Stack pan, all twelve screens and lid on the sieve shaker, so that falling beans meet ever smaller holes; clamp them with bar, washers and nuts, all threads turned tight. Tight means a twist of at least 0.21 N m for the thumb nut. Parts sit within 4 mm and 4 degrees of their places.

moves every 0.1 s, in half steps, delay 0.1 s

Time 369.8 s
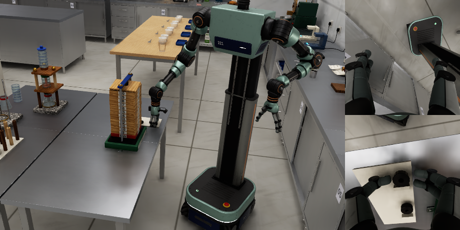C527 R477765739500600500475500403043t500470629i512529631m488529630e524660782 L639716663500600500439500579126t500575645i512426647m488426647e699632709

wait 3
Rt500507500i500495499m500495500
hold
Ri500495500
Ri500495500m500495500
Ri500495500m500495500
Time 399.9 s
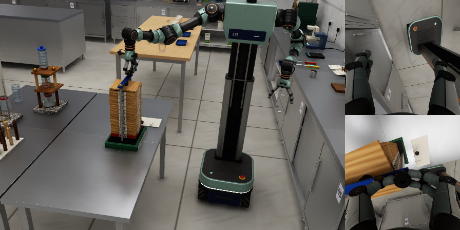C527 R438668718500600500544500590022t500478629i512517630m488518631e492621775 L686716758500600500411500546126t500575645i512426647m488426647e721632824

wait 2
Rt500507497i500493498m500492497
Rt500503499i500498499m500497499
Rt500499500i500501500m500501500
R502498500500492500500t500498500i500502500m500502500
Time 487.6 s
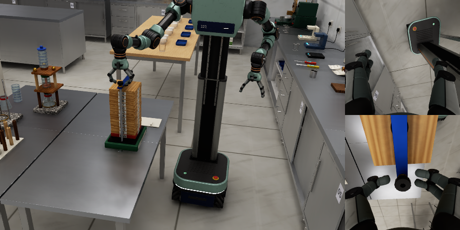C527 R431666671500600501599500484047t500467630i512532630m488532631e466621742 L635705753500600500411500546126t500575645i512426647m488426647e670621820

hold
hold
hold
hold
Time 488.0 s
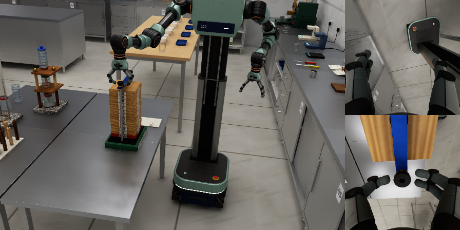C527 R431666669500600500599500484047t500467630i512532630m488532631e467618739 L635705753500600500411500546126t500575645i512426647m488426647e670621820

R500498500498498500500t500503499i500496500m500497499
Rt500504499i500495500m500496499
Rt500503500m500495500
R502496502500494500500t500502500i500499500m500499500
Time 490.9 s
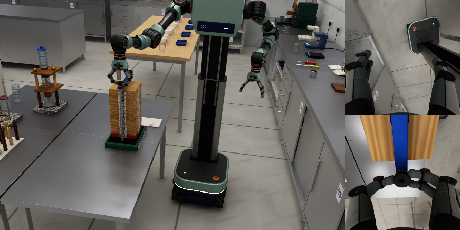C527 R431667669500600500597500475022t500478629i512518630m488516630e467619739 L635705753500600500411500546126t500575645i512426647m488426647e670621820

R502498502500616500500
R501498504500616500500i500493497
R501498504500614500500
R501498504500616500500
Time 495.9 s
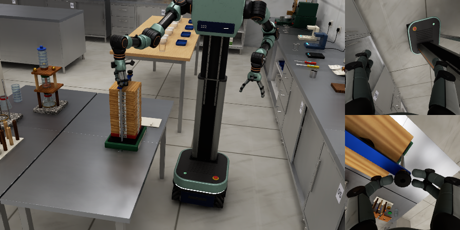C527 R430667669500600500558500418035t500474629i512526631m488526631e467618739 L635705753500600500411500546126t500575645i512426647m488426647e670621820

R502498502500386500500
R502498502498386500500
R502498502498386500500
R500496502500382502500
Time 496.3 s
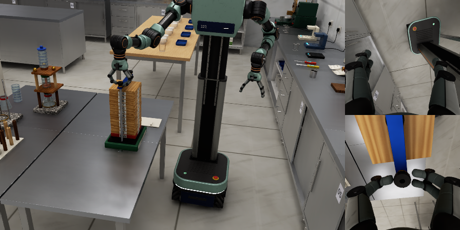C527 R431667669501600500599499488035t500474629i512526631m488526631e467618739 L635705753500600500411500546126t500575645i512426647m488426647e670621820

R500496502500382502500
R502498502500386500500
R502498502500390500500
R502498502500430500500
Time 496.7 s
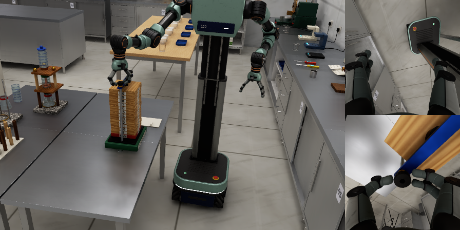C527 R430667669500600500575500566035t500474629i512526631m488526631e467618739 L635705753500600500411500546126t500575645i512426647m488426647e670621820

hold
R502498502500496500500
hold
Rt500504500i500495500m500495500
Rt500505500
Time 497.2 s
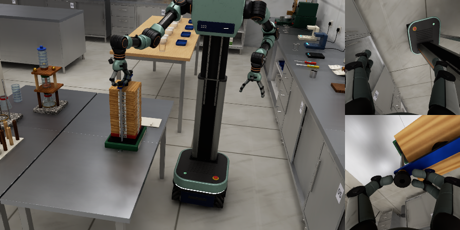C527 R430667669500600500560500580035t500474629i512526631m488526631e467618739 L635705753500600500411500546126t500575645i512426647m488426647e670621820

Ri500495500m500494500
Rt500498500i500495500m500494500
R502498502500502500500i500495500m500494500
Ri500495500m500499500
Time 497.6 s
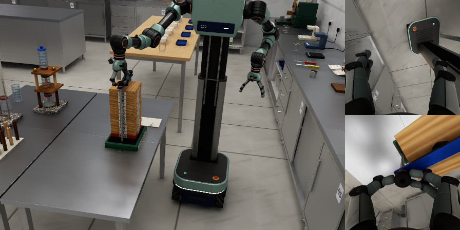C527 R430667669500600500560500580026t500477630i512520631m488520631e467618739 L635705753500600500411500546126t500575645i512426647m488426647e670621820

R502498502500508500500i500495500
R500498500500546500500t500503499i500499499m500497498
R500498500500590500500t500507497i500496497m500494497
R500498500500612500500t500510496i500495496m500491496
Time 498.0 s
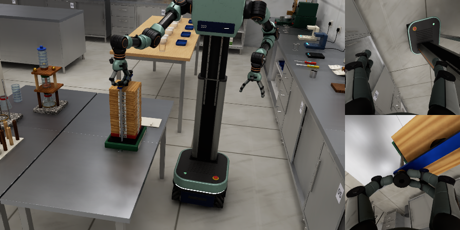C527 R430667670500600500570500571026t500475629i512516631m488519631e467618739 L635705754500600500411500546126t500575645i512426647m488426647e670621820

R502498500500618500500i500494497
R500496500500618502500t500508497i500493497m500490496
R500496500500616502500t500508497
R500496500500618500500
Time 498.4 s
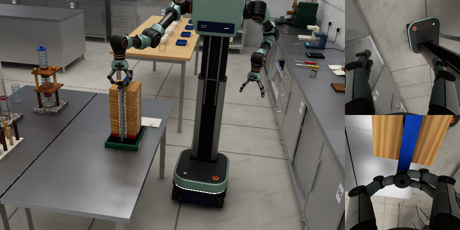C527 R431667670500600500600500497022t500478628i512516630m488518631e467618739 L635705753500600500411500546126t500575645i512426647m488426647e670621820

R500496502500618500500
R498496502500616500500t500509496
R498496502500616500500
R500496502498616500500
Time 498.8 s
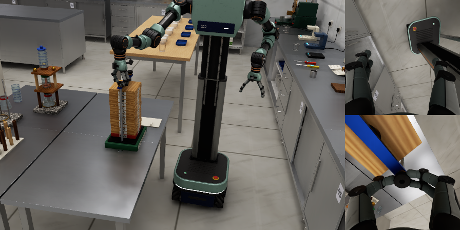C527 R431667669500600500564500423022t500478629i512515630m488518631e467618739 L635705753500600500411500546126t500575645i512426647m488426647e670621820

R499496504500616502500
R499496504500616500500
R499498504500616500500
R499498504500614500500
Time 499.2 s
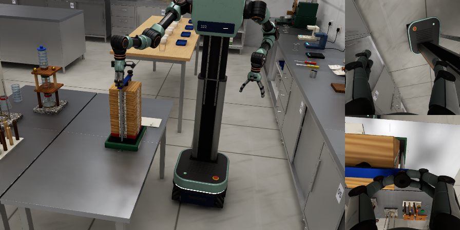C527 R431667669500600500484500401021t500478629i512515630m488518631e467619739 L635705753500600500411500546126t500575645i512426647m488426647e670621820

R499496504500614500500
R499496504500618500500
R501498504500616500500
R501498504500614500500
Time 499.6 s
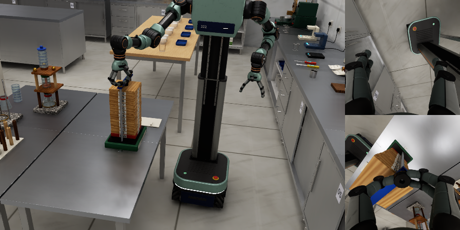C527 R430667669500600500416500446021t500478629i512515630m488518631e467618739 L635705753500600500411500546126t500575645i512426647m488426647e670621820

R501498504500616500500
R503496505500618500500
R503496505500616500500
R503498505500616500500
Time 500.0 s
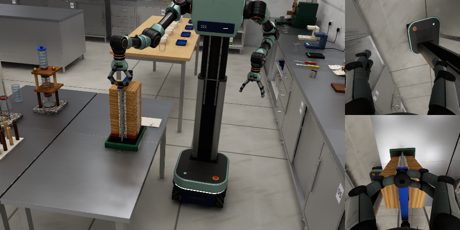C527 R430667669500600500404500527021t500478629i512515630m488518631e467618739 L635705753500600500411500546126t500575645i512426647m488426647e670621820

R503498505500618502500
R503496505500616502500
R503498503500614500500
R503498503498614500500
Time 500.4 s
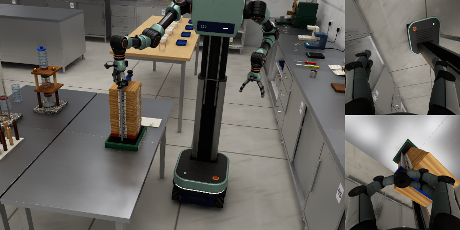C527 R430667669500600500456500590021t500478629i512515630m488518631e467618739 L635705753500600500411500546126t500575645i512426647m488426647e670621820

R503496503498608500500
R504496501500570500500
R504496501500528500500
hold
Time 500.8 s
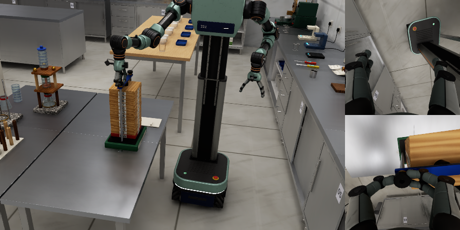C527 R430667670501600500524500597021t500478629i512515630m488518631e467618739 L634705753500600500411500546126t500575645i512426647m488426647e670621820

hold
Rt500506497i500496498m500492496
Rt500502499i500498499m500497499
Rt500499500i500501500m500501500
R502498500500492502500t500498500i500502500m500502500
R502498500500452502500t500497500i500503500m500503500
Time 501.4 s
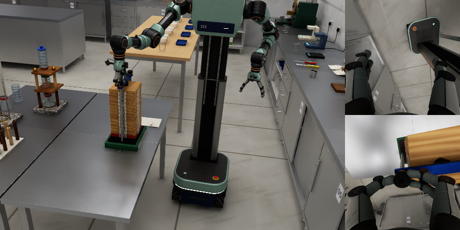C527 R430667670500600500526500596023t500477629i512516630m488519631e467619740 L634705753500600500411500546126t500575645i512426647m488426647e670621820

R504498501500410500500t500496501i500504500m500504500
R503498503502390500500t500494502i500509500m500506500
R502498502500386500500t500497500i500509499
R500498502500384500500t500500499m500503499
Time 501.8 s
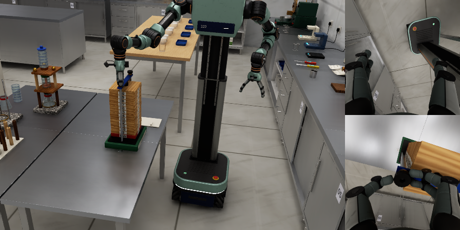C527 R431667669500600500473500596032t500473630i512521631m488523631e467619739 L635705753500600500411500546126t500575645i512426647m488426647e670621820

R500498502500384500500t500502499i500501500m500501499
R502496502500384500500
R502496502500384500500
R502498502500386500500
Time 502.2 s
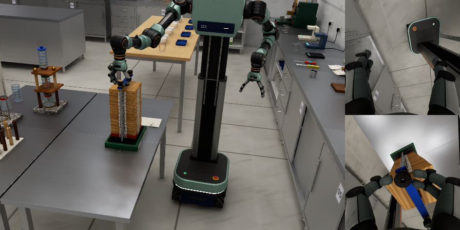C527 R431667669500600500410500544036t500473629i512527630m488526630e467618739 L635705753500600500411500546126t500575645i512426647m488426647e670621820

R502498502500384500500
R502498502500384500500
R502498502500384500500
R502498502500386500500
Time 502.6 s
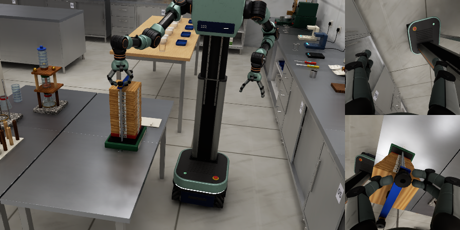C527 R431667669500600500408500462035t500473629i512526630m488526630e467618739 L635705753500600500411500546126t500575645i512426647m488426647e670621820

R500498502500382500500
R500498502500382500500
R502496502500386500500
R502496502500386500500
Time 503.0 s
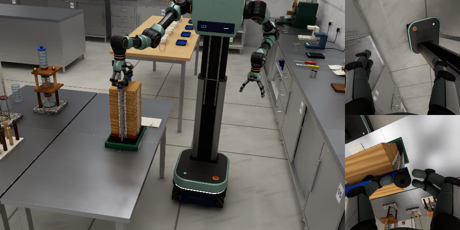C527 R431667669500600500467500406035t500473629i512526630m488526630e467618739 L635705753500600500411500546126t500575645i512426647m488426647e670621820

R501498504500382500500
R502498502500384500500
R502498502500382500500
R502498502500384500500
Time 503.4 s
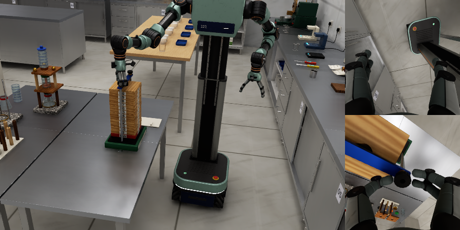C527 R431667669500600500548500412035t500473629i512526630m488526630e467619740 L635705753500600500411500546126t500575645i512426647m488426647e670621820

R500498502500386500500
R500498502500382500500
R502496502500386500500
R502498502500384500500
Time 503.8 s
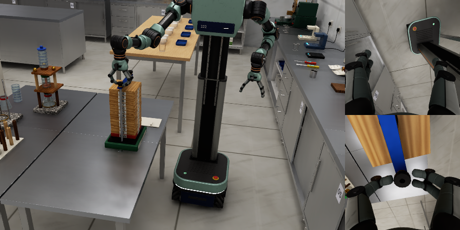C527 R430667669500600500597500477035t500473629i512526630m488526630e467619739 L635705753500600500411500546126t500575645i512426647m488426647e670621820

R502498502500384500500
R502498502500384500500
R502496502500392500500
R502498502500430502500
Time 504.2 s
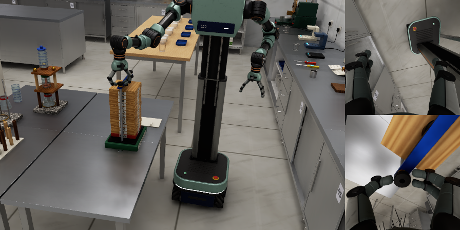C527 R431667669500600500582500557035t500473629i512526630m488526630e467618739 L635705753500600500411500546126t500575645i512426647m488426647e670621820

R502498502500472502500
hold
hold
Rt500504500i500496500m500496500
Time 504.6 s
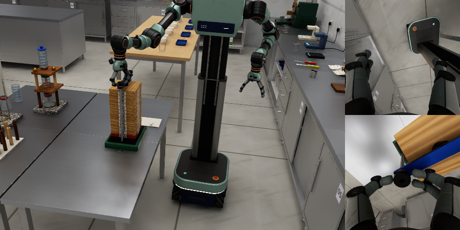C527 R431667669500600500560500580035t500473629i512526630m488526630e467619739 L635705753500600500411500546126t500575645i512426647m488426647e670621820

R502498502500502498500t500505500i500495500m500495500
hold
R500496502500502500500t500498500i500495500m500495500
Ri500495500m500495500
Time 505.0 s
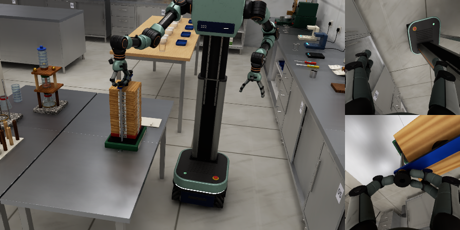C527 R431667669501600500561499579028t500477630i512521630m488521630e467618739 L635705753500600500411500546126t500575645i512426647m488426647e670621820

R502498502500508500500i500495500m500495500
R502498502500548500500i500501500m500495500
R502498502500590500500t500503499i500499499m500499499
R502498500500610500500t500507498i500496498m500496498
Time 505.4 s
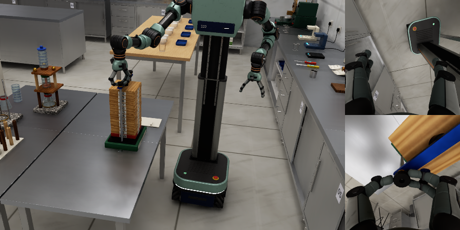C527 R431667670500600500578499563027t500474629i512519631m488518631e467618739 L635705754500600500411500546126t500575645i512426647m488426647e670621820

R500498500500614502500t500511496i500492497m500493496
R500498502500618500500
R502498502500614500500t500509496i500493497m500493496
R502498502500616500500t500505498i500496498m500495498
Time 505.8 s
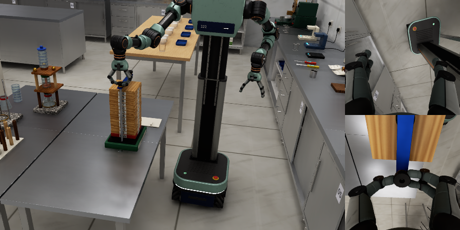C527 R431667669501600500599499485022t500478629i512517630m488517630e467618739 L635705753500600500411500546126t500575645i512426647m488426647e670621820

R502498502500616500500
R501498504500616500500
R501498504500616500500
R501498504500616500500i500495498
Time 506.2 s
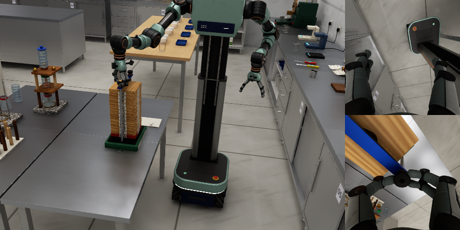C527 R431667669500600500554500416022t500478629i512517630m488517630e467618739 L635705753500600500411500546126t500575645i512426647m488426647e670621820

R501498504500614500500t500506497i500494498
R501498504500616500500t500507496i500494497m500494497
R502498502500618500500t500508496i500493497m500493497
R503498503500616500500
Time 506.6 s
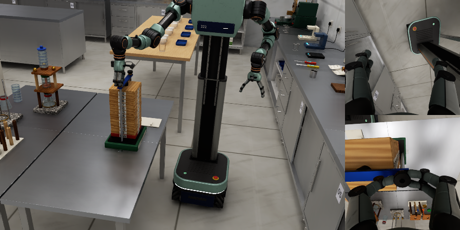C527 R430667669500600500474500403022t500478628i512517630m488517630e467618739 L635705753500600500411500546126t500575645i512426647m488426647e670621820

R503498503500616500500t500506498i500494498m500494498
R503498503500618500500t500505498i500495498m500496498
R503498503500616500500i500494498m500495498
R503498503500618500500t500507497i500493497m500494497
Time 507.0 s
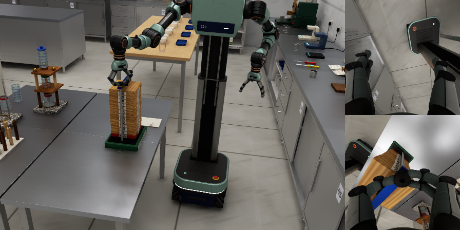C527 R430667669500600500411500455022t500478629i512517630m488517630e467618739 L634705753500600500411500546126t500575645i512426647m488426647e670621820

R503498503500618500500t500508496m500493497
R503498503500614500500
R503498503500616500500
R502498502500616500500
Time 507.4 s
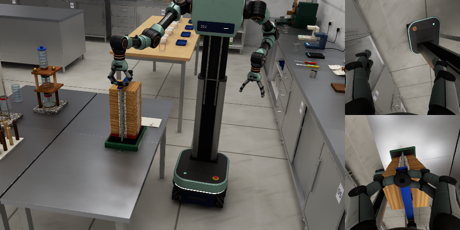C527 R430667669500600500407500536022t500479628i512517630m488517630e467619739 L634705753500600500411500546126t500575645i512426647m488426647e670621820

R502498502500618500500
R502498502500614500500
R502498502500616500500t500504498i500495498m500496499
R502498500500618500500
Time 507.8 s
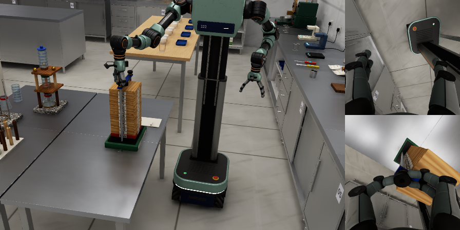C527 R430667669500600500465500594022t500478628i512517630m488517630e467618739 L635705753500600500411500546126t500575645i512426647m488426647e670621820

R502498500500608500500t500506497i500494497m500495498
R502498500500568500500t500505498i500495498m500496498
R502498500500528500500
hold
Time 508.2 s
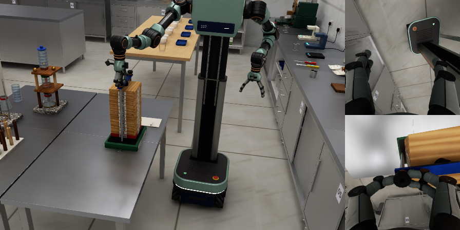C527 R431667669501600500526500597022t500478628i512517630m488517630e467618739 L635705753500600500411500546126t500575645i512426647m488426647e670621820

hold
Rt500504498i500496498m500496499
Rt500501500i500498500m500499500
Rt500499500i500501500m500501500
R502498502500490500500t500498500i500502500m500502500
R502498502500452500500t500497500i500503500m500503500
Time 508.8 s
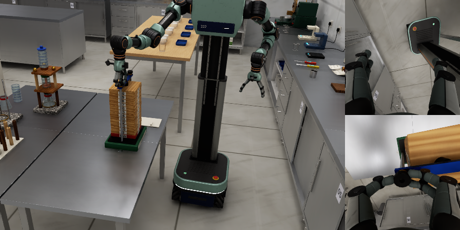C527 R431667669500600500526500597024t500477629i512518630m488518630e467618739 L635705753500600500411500546126t500575645i512426647m488426647e670621820

R502498502500410500500t500496500i500504500m500504500
R500498502500386502500t500496500i500506500m500507500
R500498502500380502500t500498500
R502498502500382500500
